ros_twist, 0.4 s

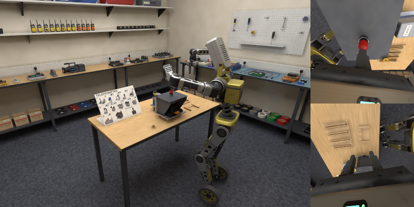R 388 -190 388, 0 0 -100, -98 20 0, 42. L 463 96 291, -15 -20 -97, 79 -61 0, 0. Base. Camera -322 1621 874, 49 -77 -39, -84 -53 -1

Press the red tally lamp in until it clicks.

right_twist: {linear: {x: 0.000, y: 0.000, z: 0.000}, angular: {x: 0.00, y: 0.00, z: 0.00}}
right_gripper: {position: 0.042}
left_twist: {linear: {x: -0.032, y: 0.000, z: 0.137}, angular: {x: 0.00, y: 0.00, z: 0.00}}
left_gripper: {position: 0.000}
cmd_vel: {linear: {x: 0.000, y: 0.000}, angular: {z: 0.000}}
